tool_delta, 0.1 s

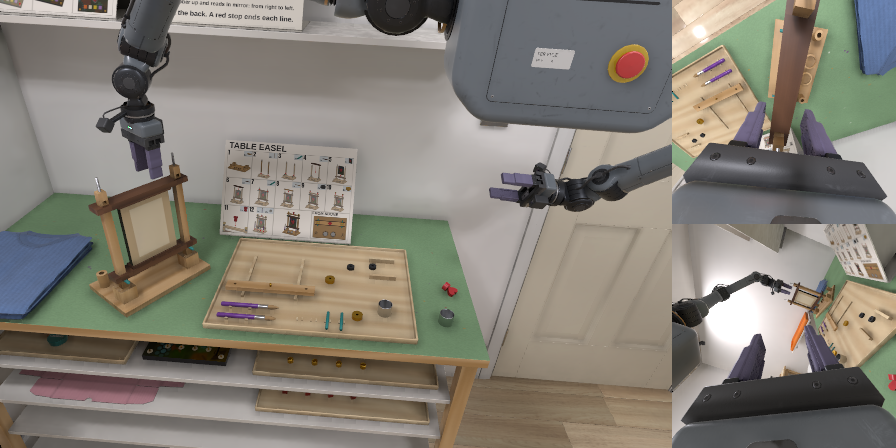R 441 487 1010, -99 -10 -3, -10 86 50, 56. L -421 459 962, -1 100 0, -78 -1 62, 50. Base. Camera 1593, 3 52 85, 100 -5 0

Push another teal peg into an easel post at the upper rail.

R500500500500500500500 L497490469500500515500 B500500500
